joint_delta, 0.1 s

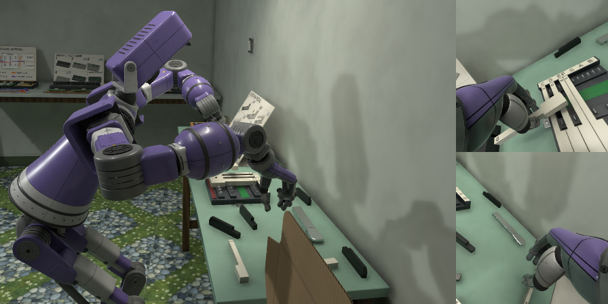R joints 146 85 -106 111 -93 61 -167, 499 -365 974, 0 -1 -100, 97 25 0, 27, tips 15 26 124, 24 68 125, 6 68 126, -10 40 66. L joints 148 48 -119 129 66 -73 96, 476 150 919, -10 -2 -100, -98 -19 10, 7, tips 16 -36 124, 23 -58 125, 7 -58 125, -10 -43 56. Torso joints 353. Base. Camera 191 -1229 1415, 19 93 -32, 98 -18 5

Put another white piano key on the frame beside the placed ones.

R501500500500500501500499t500500500i500500500m500500500r500500500 L496514501501493609321493t501491497i499506498m500504498r500500500
